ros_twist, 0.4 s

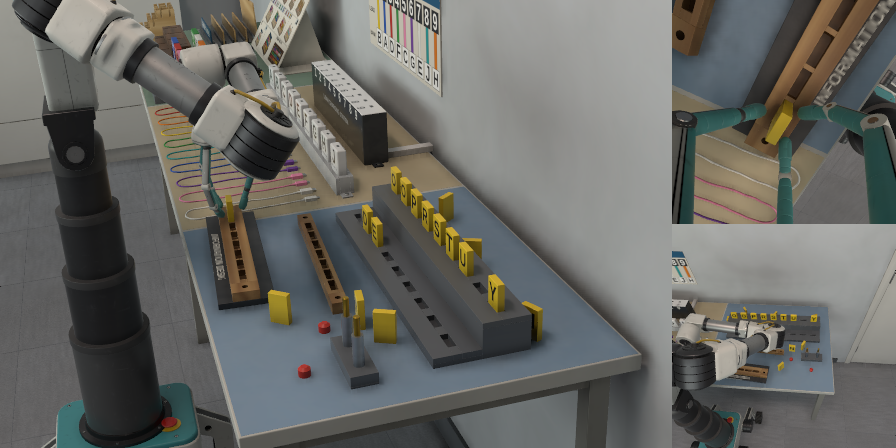R 269 -7 58, 6 3 -100, -100 8 -6, 39, tips 0 -29 199, 20 13 199, -20 13 199. Base. Camera 103 -1774 813, 19 89 -42, 97 -24 -6

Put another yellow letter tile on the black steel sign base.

twist: {linear: {x: 0.034, y: -0.027, z: 0.098}, angular: {x: 0.00, y: 0.00, z: 0.00}}
gripper: {position: 0.046}
thumb: {thumb_x: 0.000, thumb_y: 0.003, thumb_z: -0.001}
index: {index_x: 0.000, index_y: 0.000, index_z: 0.000}
middle: {middle_x: -0.003, middle_y: 0.000, middle_z: 0.001}
cmd_vel: {linear: {x: 0.000, y: 0.000}, angular: {z: 0.000}}
